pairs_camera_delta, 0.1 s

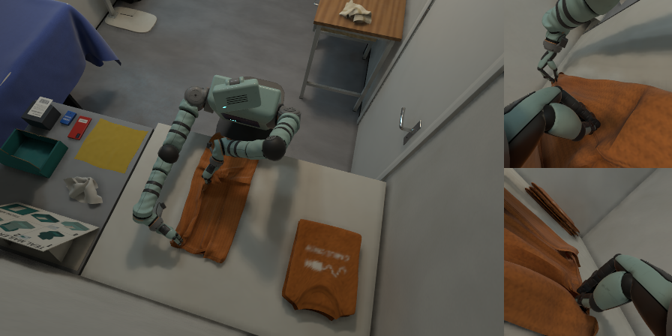R -311 315 1270, 36 63 69, 70 30 -64, 0, tips 12 30 105, 16 42 105, 3 41 106. L -207 57 1404, -6 49 87, 56 -71 44, 0, tips 11 -40 102, 18 -39 104, 3 -40 105. Base. Camera 1315, 1 -42 -91

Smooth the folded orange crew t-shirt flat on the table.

R: position x=-2 y=+0 z=-2 rotation rx=+0.9 ry=-0.8 rz=+0.4 grip=+27 thumb thumb_x=+1 thumb_y=-13 thumb_z=-1 index index_x=+2 index_y=+21 index_z=+0 middle middle_x=+1 middle_y=+19 middle_z=-1 | L: position x=+0 y=+0 z=+1 grip=+1 thumb thumb_x=+4 thumb_y=-17 thumb_z=-9 index index_x=-2 index_y=+13 index_z=-7 middle middle_x=+2 middle_y=+8 middle_z=-4 | base forward=+0 left=+0 turn_left=+0.0
